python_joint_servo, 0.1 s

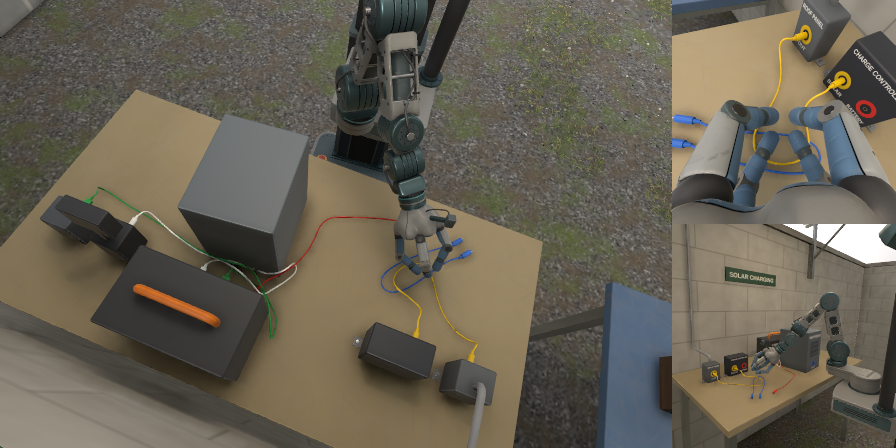R joints 5 -36 7 139 -8 -13 111, 586 256 94, 55 50 -67, 33 -87 -37, 24, tips 0 -22 158, 22 0 157, 0 22 158, -22 0 157. Torso joints 539. Base. Camera 937 54 922, -43 -4 -90, -27 96 9
arm.servo_j([0.094, -0.636, 0.131, 2.419, -0.144, -0.233, 1.934])
arm.gripper.move(0.024)
arm.move_thumb(0.000, -0.022, 0.158)
arm.move_index(0.022, 0.000, 0.157)
arm.move_middle(0.000, 0.022, 0.158)
arm.move_ring(-0.022, 0.000, 0.157)
torso.move(0.539)
base.move(0.000, 0.000, 0.000)

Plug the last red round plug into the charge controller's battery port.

arm.servo_j([0.269, -0.692, 0.156, 2.429, -0.427, -0.170, 1.674])
arm.move_index(0.021, 0.000, 0.157)
arm.move_middle(0.000, 0.021, 0.158)
arm.move_ring(-0.023, 0.000, 0.158)
